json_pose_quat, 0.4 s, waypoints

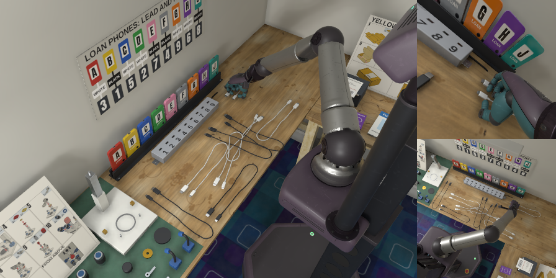R 643 -232 3, 0 0 -100, 98 18 0, 11, tips 17 28 106, 18 66 108, 6 43 74, -10 40 66, -22 39 60. Base. Camera -126 756 1168, 45 -47 -76, -72 -69 0
{"arm": {"position": [0.643, -0.232, 0.003], "rotation": [0.001, -0.642, -0.767, 0.001], "gripper": 0.011, "thumb": [0.017, 0.028, 0.106], "index": [0.018, 0.066, 0.108], "middle": [0.006, 0.043, 0.074], "ring": [-0.010, 0.040, 0.066], "little": [-0.022, 0.039, 0.060]}, "base": [0.000, 0.000, 0.000]}

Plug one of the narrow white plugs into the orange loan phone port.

{"arm": {"position": [0.614, -0.237, 0.002], "index": [0.017, 0.065, 0.108], "ring": [-0.010, 0.040, 0.065], "little": [-0.021, 0.039, 0.060]}}
